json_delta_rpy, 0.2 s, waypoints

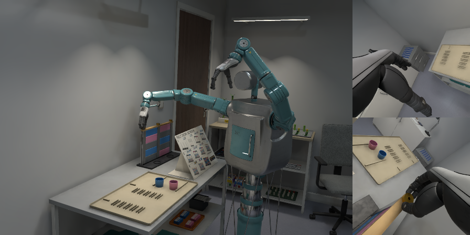R 540 -527 279, 0 0 -100, 72 70 0, 20, tips 15 31 123, 21 66 125, 4 66 124. L 479 184 624, 0 0 -100, -100 0 0, 96, tips 15 12 123, 21 -106 124, 4 -106 125. Base. Camera 1494 1355 750, -53 -83 -18, -84 54 4

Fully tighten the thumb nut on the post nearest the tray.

{"right": {"position": {"x": 0.0, "y": 0.0, "z": 1.0}, "rotation": {"roll": 0.0, "pitch": 0.0, "yaw": -11.5}, "grip": 0.04, "thumb": {"thumb_x": 2.0, "thumb_y": 19.0, "thumb_z": -7.0}, "index": {"index_x": -1.0, "index_y": -15.0, "index_z": -5.0}, "middle": {"middle_x": 0.0, "middle_y": -6.0, "middle_z": -2.0}}, "left": {"position": {"x": -0.2, "y": -0.2, "z": 0.1}}}
